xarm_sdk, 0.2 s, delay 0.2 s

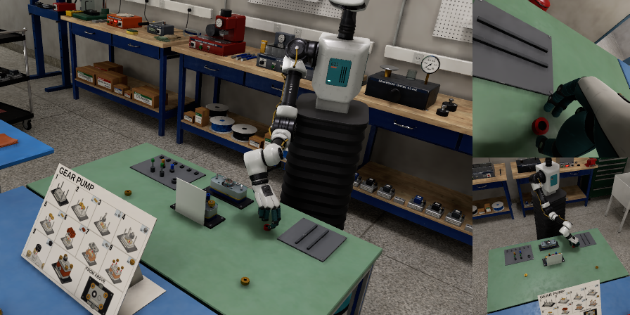R 565 -141 32, 0 0 -100, 71 70 0, 35, tips 15 22 124, 24 72 125, 6 72 125, -10 40 66, -21 39 60. Base. Camera 1917 15 905, -88 -19 -43, -25 96 9
arm.set_servo_cartesian([565.5, -140.9, 31.8, 179.9, 0.3, 134.7])
arm.set_gripper_position(312)
arm.move_thumb(15.0, 21.6, 124.3)
arm.move_index(23.6, 71.8, 125.3)
arm.move_middle(6.2, 72.0, 125.3)
arm.move_ring(-9.7, 39.9, 66.1)
arm.move_little(-21.4, 38.7, 59.6)
base.move(0.0, 0.0, 0.0)

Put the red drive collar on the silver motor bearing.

arm.set_servo_cartesian([565.3, -141.6, 19.0, 179.9, 0.2, 134.7])
arm.set_gripper_position(313)
arm.move_thumb(14.9, 21.6, 124.3)
arm.move_middle(6.2, 72.2, 124.9)
arm.move_ring(-9.7, 39.8, 66.4)
arm.move_little(-21.1, 38.6, 58.9)
base.move(0.1, -0.2, 0.0)
